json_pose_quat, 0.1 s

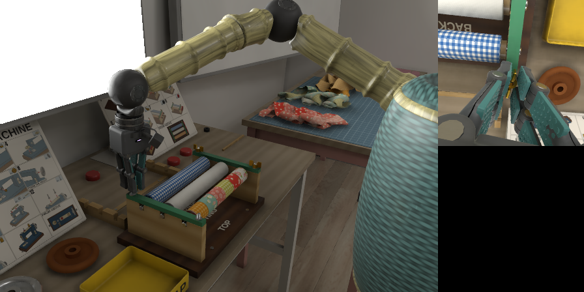R 667 275 907, 0 1 -100, 8 100 1, 11. Base. Camera 19 851 1394, 52 -75 -41, -81 -58 4
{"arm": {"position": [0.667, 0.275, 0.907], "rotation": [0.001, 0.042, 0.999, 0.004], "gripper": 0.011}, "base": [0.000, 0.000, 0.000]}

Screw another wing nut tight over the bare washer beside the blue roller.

{"arm": {"position": [0.667, 0.275, 0.902], "gripper": 0.007}}
